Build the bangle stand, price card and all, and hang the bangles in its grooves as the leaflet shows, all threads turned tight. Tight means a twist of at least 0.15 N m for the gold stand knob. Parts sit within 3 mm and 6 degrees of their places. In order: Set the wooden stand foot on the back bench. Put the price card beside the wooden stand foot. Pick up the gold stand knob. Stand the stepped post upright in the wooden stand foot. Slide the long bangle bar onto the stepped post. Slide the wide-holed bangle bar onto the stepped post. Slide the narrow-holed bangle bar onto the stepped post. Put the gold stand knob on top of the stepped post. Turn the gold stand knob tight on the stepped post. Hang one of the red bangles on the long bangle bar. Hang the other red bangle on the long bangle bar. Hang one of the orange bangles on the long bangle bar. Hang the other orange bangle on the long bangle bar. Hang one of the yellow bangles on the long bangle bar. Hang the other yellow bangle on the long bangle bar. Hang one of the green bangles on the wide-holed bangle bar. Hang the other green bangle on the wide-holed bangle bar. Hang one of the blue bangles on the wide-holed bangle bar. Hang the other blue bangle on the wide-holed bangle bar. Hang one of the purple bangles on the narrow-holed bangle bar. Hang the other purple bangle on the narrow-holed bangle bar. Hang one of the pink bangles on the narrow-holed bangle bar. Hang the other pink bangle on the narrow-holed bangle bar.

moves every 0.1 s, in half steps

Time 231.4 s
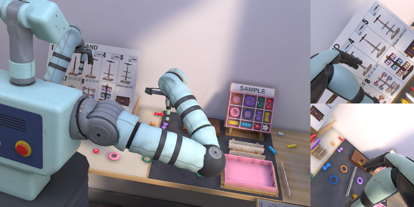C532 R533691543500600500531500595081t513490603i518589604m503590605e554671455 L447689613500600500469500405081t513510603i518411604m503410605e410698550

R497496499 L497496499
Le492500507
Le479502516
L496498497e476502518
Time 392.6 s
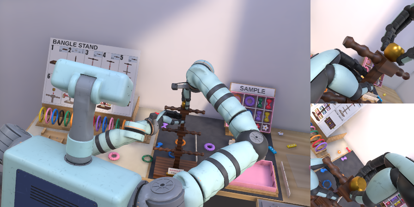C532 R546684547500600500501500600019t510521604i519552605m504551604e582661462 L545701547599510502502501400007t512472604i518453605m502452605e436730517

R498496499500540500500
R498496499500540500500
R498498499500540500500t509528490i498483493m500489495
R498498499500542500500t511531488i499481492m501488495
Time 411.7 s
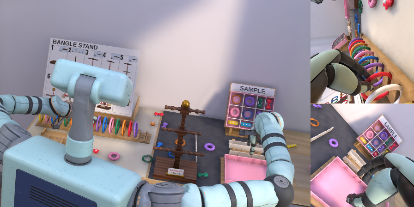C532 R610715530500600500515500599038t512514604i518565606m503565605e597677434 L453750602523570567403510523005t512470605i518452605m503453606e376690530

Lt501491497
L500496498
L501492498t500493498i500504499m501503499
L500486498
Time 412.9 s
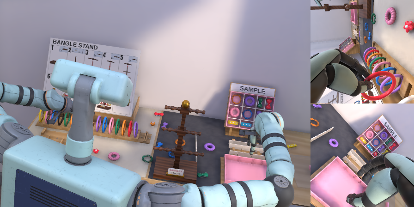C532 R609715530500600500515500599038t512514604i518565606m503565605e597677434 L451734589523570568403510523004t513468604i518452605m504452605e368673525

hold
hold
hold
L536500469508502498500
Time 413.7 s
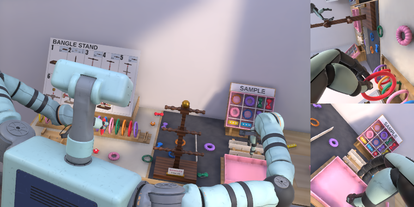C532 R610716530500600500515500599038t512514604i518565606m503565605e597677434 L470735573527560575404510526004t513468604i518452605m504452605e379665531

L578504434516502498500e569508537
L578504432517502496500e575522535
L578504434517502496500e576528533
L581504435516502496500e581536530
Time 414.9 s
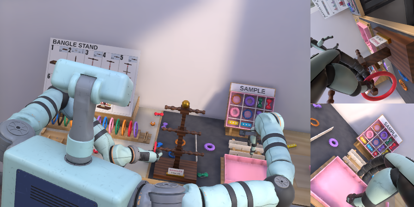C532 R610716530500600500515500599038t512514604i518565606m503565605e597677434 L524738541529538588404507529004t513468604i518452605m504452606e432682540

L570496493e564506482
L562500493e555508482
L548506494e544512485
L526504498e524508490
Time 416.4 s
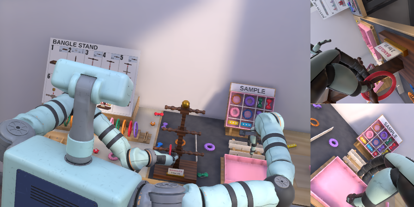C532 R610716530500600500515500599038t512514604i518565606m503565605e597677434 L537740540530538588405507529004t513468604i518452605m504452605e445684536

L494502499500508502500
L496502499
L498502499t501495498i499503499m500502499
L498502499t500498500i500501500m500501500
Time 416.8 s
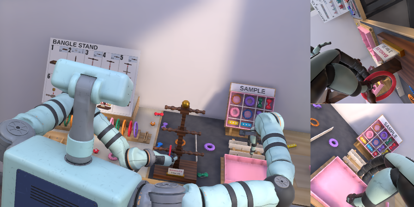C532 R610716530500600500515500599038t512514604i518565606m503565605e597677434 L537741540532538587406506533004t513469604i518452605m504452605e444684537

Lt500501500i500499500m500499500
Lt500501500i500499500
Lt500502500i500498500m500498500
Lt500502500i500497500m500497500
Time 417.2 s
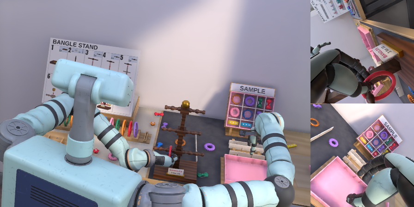C532 R610716530500600500515500599038t512514604i518565606m503565605e597677434 L537741540532538586406506533007t513470605i518450605m504451605e444684537

Lt500503500i500497500m500496500
Lt500503500
hold
hold
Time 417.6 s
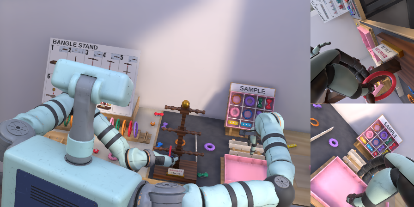C532 R610716530500600500515500599038t512514604i518565606m503565605e597677434 L537741540532538586406506533014t513474605i518447605m504447605e444684537

Lt500501500
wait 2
L494486475
L484476452t500499500e502494500
L452474464494498501500i500501500m500501500e474484511
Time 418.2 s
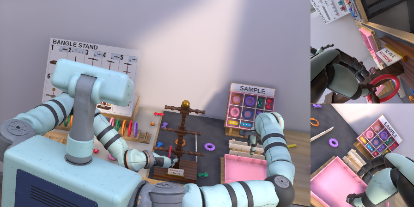C532 R610716530500600500515500599038t512514604i518565606m503565605e597677434 L535739535532539586406506533014t513474605i518447605m504447605e444684537

L421476486488496503500e440478523
L402482505484496504500e419472524
L400486520484496504500e410466520
L409488539484494504500e410462512
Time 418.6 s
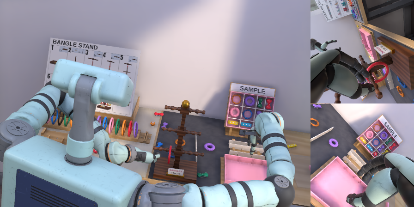C532 R610715530500600500515500599038t512514604i518565606m503565605e597677434 L516735535529548583405507530013t513473605i518448605m504448605e428677542

L419492557483494506500e411458505
L441498578485496506500e424460500
L459502592486496503500e445468495
L466504599486496503500e457476494
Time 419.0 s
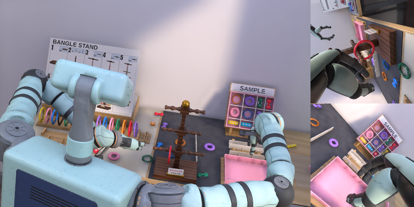C532 R610716530500600500515500599038t512514604i518565606m503565605e597677434 L503736551525558577404506526013t513473605i518448605m504448605e411669542

L469504600488496503500e470482495
L470504598488496503500
R498496499 L472502597488496503500
L472506595488496503500
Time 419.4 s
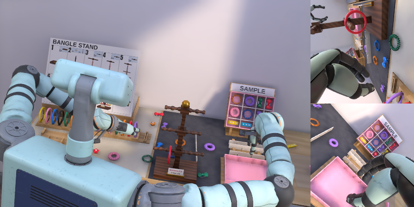C532 R610716530500600500515500599038t512514604i518565606m503565605e597677434 L497738574521566572403506523013t513473605i518448605m504448605e406666541

L475512591488496503500
L487526573
L500534549
L502522524500500500500
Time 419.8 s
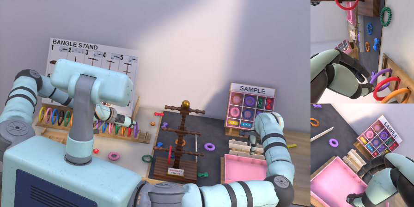C532 R610716530500600500515500599038t512514604i518565606m503565605e597677434 L495744590519570569402506521013t513473605i518448605m504448605e408672542

hold
hold
L499496496500498500500
hold
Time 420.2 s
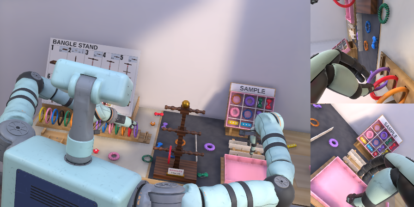C532 R610716530500600500515500599038t512514604i518565606m503565605e597677434 L495745591519570569402506520013t513473605i518448605m504448605e408673542

hold
hold
hold
hold
L499496496
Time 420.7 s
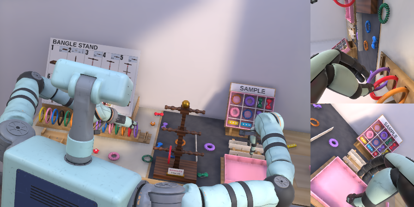C532 R610716530500600500515500599038t512514604i518565606m503565605e597677434 L495745591518570569402506520013t513473605i518448605m504448605e408673542

hold
hold
hold
L499506506
L502516516
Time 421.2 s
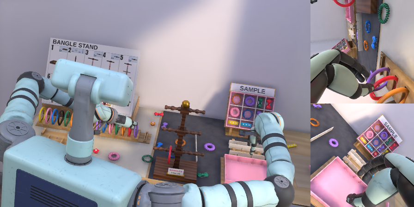C532 R610716530500600500515500599038t512514604i518565606m503565605e597677434 L495746591518570569402506520013t513473605i518448605m504448605e409673542

L505518519
L502516518
L501510512
L499502504
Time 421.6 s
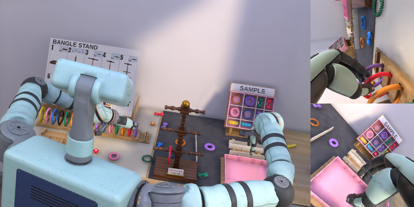C532 R610716531500600500515500599038t512514604i518565606m503565605e597677434 L496750596518570568402506520013t513473605i518448605m504448605e411678542

L498500500
hold
hold
Lt500497500i500502500m500503500
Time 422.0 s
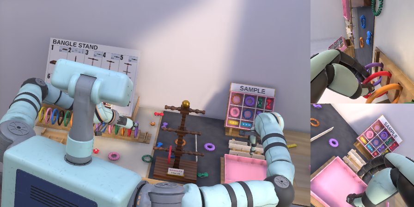C532 R610716530500600500515500599038t512514604i518565606m503565605e597677434 L496750596518570569402506520012t513473605i518448605m504448605e411679542

Lt500495500i500505500m500505500
Lt500495500m500505500
Lt500495500i500505500m500505500
Lt500498499i500501499m500501499
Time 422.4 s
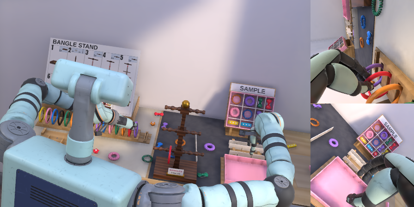C532 R610716530500600500515500599038t512514604i518565606m503565605e597677434 L496750596518570569402506520005t513470605i518452606m504453606e411679542

Lt500494498i499503499m500501499
Lt501492497i499504498m500501499
L500496498m500502499
L500494498m500503499
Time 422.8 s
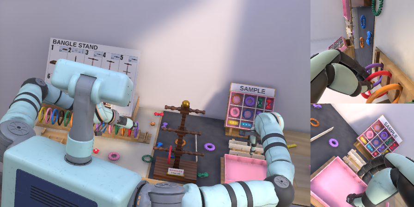C532 R610716530500600500515500599038t512514604i518565606m503565605e597677434 L496750596518570569402506520004t513469604i517453605m503452605e411679542

L498486499t500493498
L498478499
L497468497
L498458490
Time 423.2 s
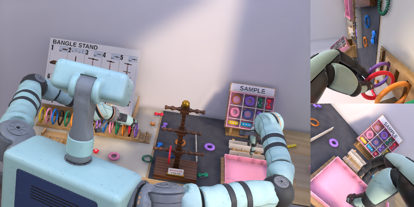C532 R610716530500600500515500599038t512514604i518565606m503565605e597677434 L496745596518570569402506520004t513469604i517453605m503453605e411675542

L495456470
L492456450
L490458441
L490464443
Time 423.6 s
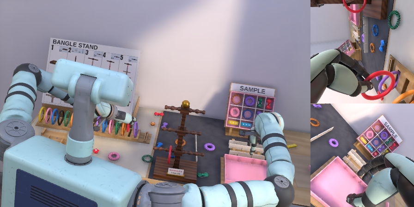C532 R610716530500600500515500599038t512514604i518565606m503565605e597677434 L494736585518570569402506520004t513469604i517453605m503453605e407665541

L493478465
L497490486
L499498496
hold
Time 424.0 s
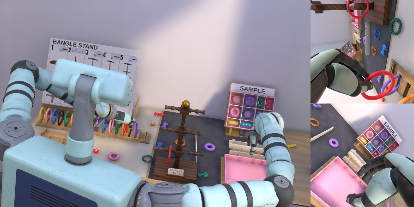C532 R610716530500600500515500599038t512514604i518565606m503565605e597677434 L494735582518570569402506520004t513469604i517453605m503453605e405662540

hold
hold
L507494453504500499500e508492500
L517494409506502499500
L521492394508502498500
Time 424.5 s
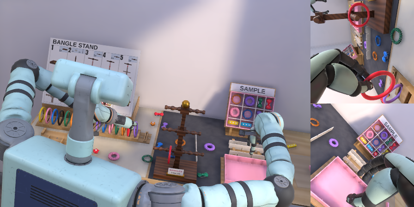C532 R610716530500600500515500599038t512514604i518565606m503565605e597677434 L496734572519569570402506521004t513469604i517453605m503453605e406660540

L521492392508502498500
L519494392508502498500
L520496394508502498500e541514507
L522494396508502498500e551518506
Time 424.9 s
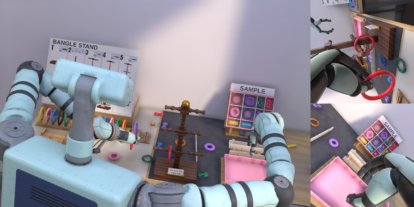C532 R610716530500600500515500599038t512514604i518565606m503565605e597677434 L501733549521564574403506523004t513469604i517453605m503453605e412662541

L524494395510502498500e561526506
L529494398510502498500e575532502
L541496406510502498500e584538500
L565496431510502498500e598536488
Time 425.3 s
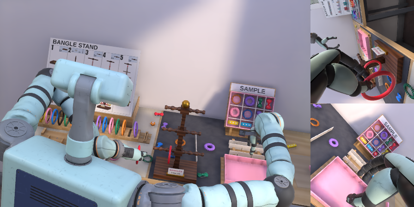C532 R610716530500600500515500599038t512514604i518565606m503565605e597677434 L508732527523558578403506524004t513469604i517453605m503453605e428669541

L588498456510502500500e602528479
L598500472510500500500e598520472
L602500481512500497500e592518465
L603498485512502497500e587514458
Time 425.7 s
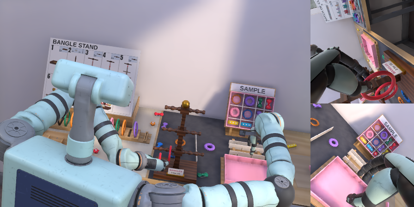C532 R610716530500600500515500599038t512514604i518565606m503565605e597677434 L529733520523552582403504525004t513469604i517453605m503453605e450674535

L603498485510502498500e581512453
L603498485510502498500e578514448
L603500485510502498500e575514443
L604500487510502498500e571516437
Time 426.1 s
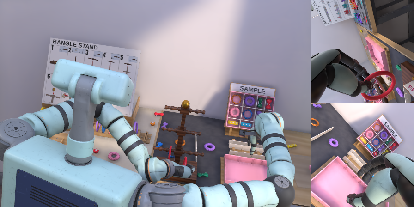C532 R610716530500600500515500599038t512514604i518565606m503565605e597677434 L550733516524546585403503525004t513469604i517453605m503453605e467677523

L603498491510502498500
L596500505510502498500e549542439
L582504525508502498500e531560449
L553508555e508560475
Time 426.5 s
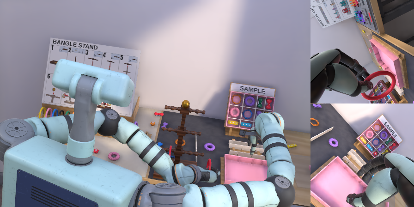C532 R610716530500600500515500599038t512514604i518565606m503565605e597677434 L574735516524540589403502525004t513469604i517452605m503453605e478686509

L521510579503502497500e489550498
L499512587e482530513
L483510580
L457504552t499494498
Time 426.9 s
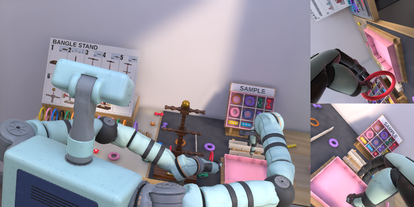C532 R610716531500600500515500599038t512514604i518565606m503565605e597677435 L576738533525539589403503526004t513469604i517452605m503453605e475693511

L431498523
L418496512
L418496510e439496554
L428502509
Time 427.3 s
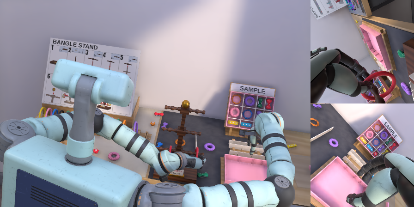C532 R610716530500600500515500599038t512514604i518565606m503565605e597677434 L561738537526538589404503527004t512469604i517453605m503452606e462692525

L444506507
L468504504
hold
L496496501
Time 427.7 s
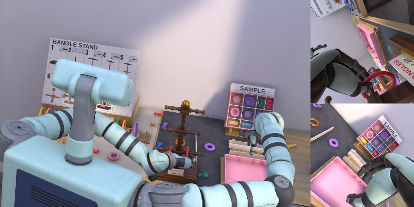C532 R610716530500600500515500599038t512514604i518565606m503565605e597677434 L554740538525538589404503526004t512469604i517453605m503452606e456693529

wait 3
L496496499
L496496501
hold
Lt501494498m500504498
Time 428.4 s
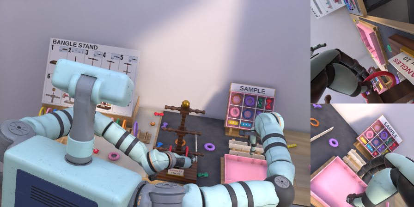C532 R610716530500600500515500599038t512514604i518565606m503565605e597677434 L553739538525538589404503526004t512469604i517453605m503452606e456693529

hold
hold
L495500497499502496500
L493504496498504492500
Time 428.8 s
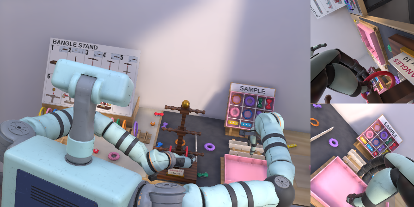C532 R610716530500600500515500599038t512514604i518565606m503565605e597677434 L553740538526538589404504527004t513469604i517453605m503453605e455694529

L495504497501502494500
L496504499t500495499i500503500m500502499
L498502499t500498500i500501500m500501500
Lt500501500i500499500m500499500
